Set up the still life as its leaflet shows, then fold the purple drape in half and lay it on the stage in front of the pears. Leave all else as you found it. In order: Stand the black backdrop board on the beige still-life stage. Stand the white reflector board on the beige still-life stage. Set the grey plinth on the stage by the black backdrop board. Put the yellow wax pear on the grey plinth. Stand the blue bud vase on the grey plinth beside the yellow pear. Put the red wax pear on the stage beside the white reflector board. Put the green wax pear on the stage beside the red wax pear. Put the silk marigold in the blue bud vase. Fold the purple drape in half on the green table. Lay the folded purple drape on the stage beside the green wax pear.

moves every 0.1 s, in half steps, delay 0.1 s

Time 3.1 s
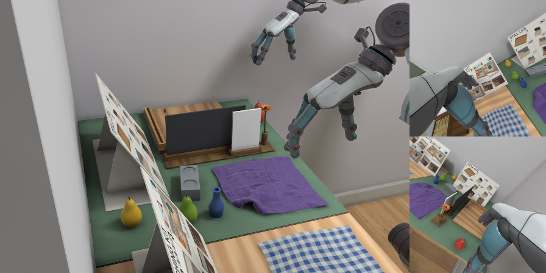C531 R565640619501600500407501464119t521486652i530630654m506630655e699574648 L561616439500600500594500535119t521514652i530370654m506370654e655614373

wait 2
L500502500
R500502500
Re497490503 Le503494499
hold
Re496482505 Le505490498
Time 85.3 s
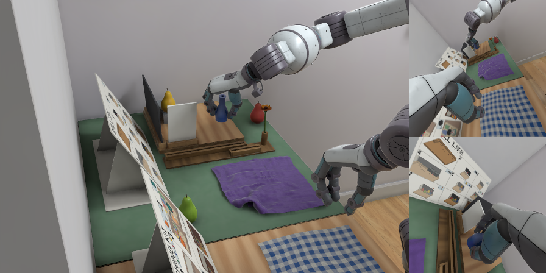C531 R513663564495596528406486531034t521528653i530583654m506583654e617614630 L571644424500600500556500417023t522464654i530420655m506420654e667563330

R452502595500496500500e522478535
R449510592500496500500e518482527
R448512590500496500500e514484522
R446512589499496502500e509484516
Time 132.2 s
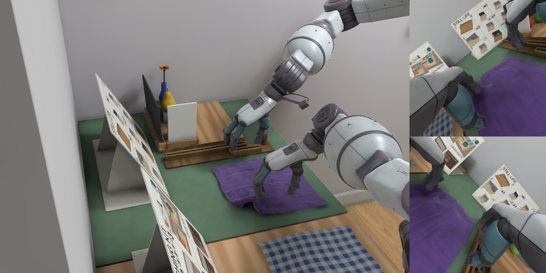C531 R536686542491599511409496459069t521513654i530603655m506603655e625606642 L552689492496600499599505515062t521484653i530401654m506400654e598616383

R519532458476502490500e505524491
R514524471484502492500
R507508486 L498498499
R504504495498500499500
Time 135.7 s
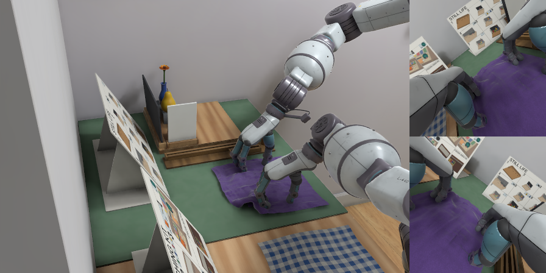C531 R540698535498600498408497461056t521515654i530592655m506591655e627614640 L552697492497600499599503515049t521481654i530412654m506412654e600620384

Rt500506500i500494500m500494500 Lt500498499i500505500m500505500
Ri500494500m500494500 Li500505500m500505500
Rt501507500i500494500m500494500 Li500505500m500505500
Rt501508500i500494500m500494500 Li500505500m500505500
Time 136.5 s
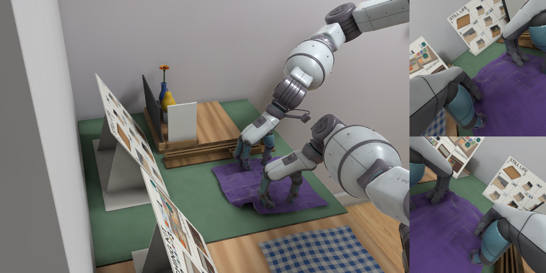C531 R541698535498600498408497461038t521518654i530577655m506576655e627614640 L552697491496600499599504515037t521481653i530424655m506424654e600620384

Rt501510500i500494500m500494500 Li500505500m500505500
Rt501509499 Li500505500m500505500
Rt501510499i500495500m500495500 Li500505500m500505500
Rt500510500i500494500m500495500 Li500505500m500505500
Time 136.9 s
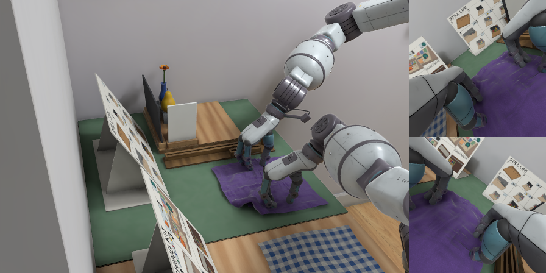C531 R540698535498600498408497461022t521526654i530569655m506569655e627614640 L552697491496600499599504515030t521481653i530431655m506431655e600620384

Rt500508500i500494500m500495500 Li500506500m500505500
Rt500509500i500494499m500495500 L498504499i500506500m500505500
R497506501t500511499m500496500 Lt500494500m500503500
Rt500511499 Lt501481498i500508496m500504498
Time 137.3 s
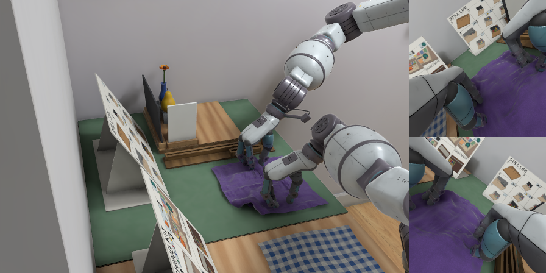C531 R541698535498600498408497461011t521531654i530562655m506562655e627614640 L552697491496600499599504515024t521481653i530437655m506437655e600620384

Rt500512499 Lt502469495i499515494m501507496
Rt500510499 Lt503461490i499518491m501511494
Rt500511499 Lt502472492m501510496
Rt500511499 Lt500504503i501492503m499495504
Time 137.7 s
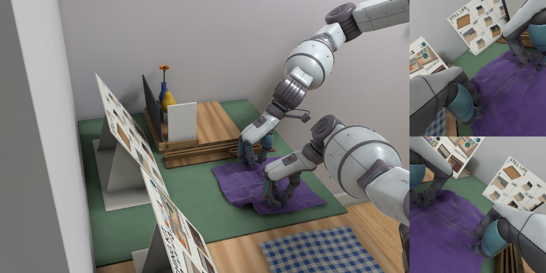C531 R540698535498600498408497461002t521538654i530561654m506561655e627614640 L552698491496600499599504515000t521459650i529447652m507446650e601620384

R498504499t500510499 Lt500503503m499493505
Rt500511499 L500504500t500500502i501495502
L500508500t500495501
R497506501t502518495i500492497m501496498
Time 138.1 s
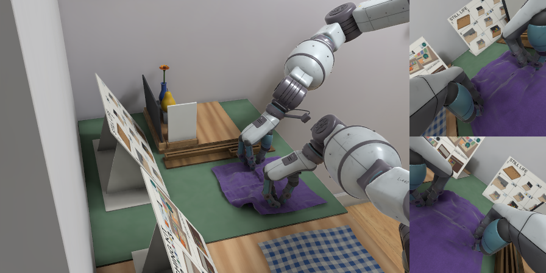C531 R540698535497600498408497461000t520542655i530562655m506561655e627614640 L552697491496600499599504515000t521459653i530440654m506440655e601620384

Rt504529489i499483493m501492495 L498508499t501494500
Rt505538484i498477490m501489494 Lt501493500
L496508499t501493500
L497506497t501492499
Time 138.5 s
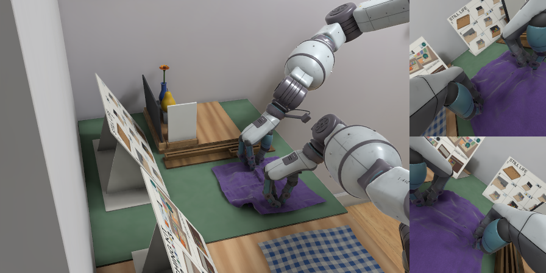C531 R541698535497600498408497461000t520546654i530561654m506561654e627614640 L552697492496600499599504515000t521457654i530439654m506440655e601620384

R497506501 Lt501490499
Lt500490499
L496506499t500490499
Lt502482494i499509497m500503498
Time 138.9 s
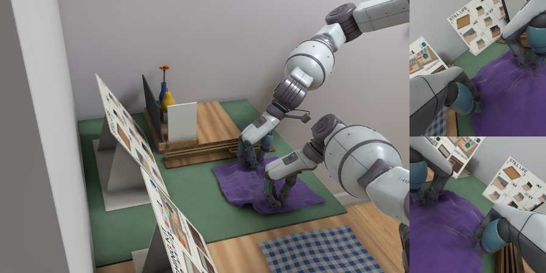C531 R541698535497600498408497461000t519546654i531557653m505560654e627614640 L552697492496600499599504515000t521453655i530438655m506440655e601620384

Lt503471489i498517493m501507496
Lt505464483i498523489m501510494
Lt505466484
hold
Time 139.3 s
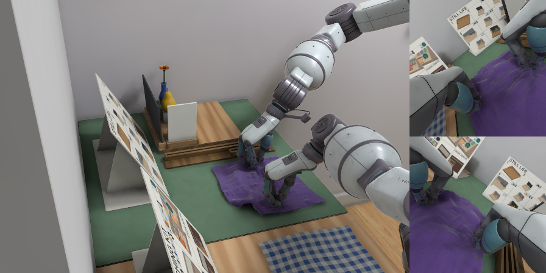C531 R540698535497600498408497461000t519546654i531557653m505560654e627614640 L552697492496600499599504515000t519449654i528438655m505442653e601620384

hold
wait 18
R497496501 L498494499
R497484501 L498482499
R498474499 L498474499
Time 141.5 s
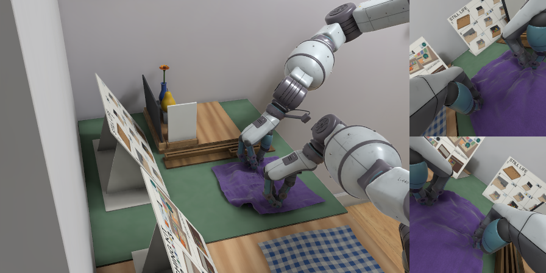C531 R540697535497600498408497461000t519547654i531557653m505560654e627613640 L552696491496600499599504515000t520448653i530438655m505442653e600620384

R500470500 L500472500
R502468501 L500472500
R500468500 L500472500t501501500i500497500m501493502
R500474500 L500474500i500496500e492486499
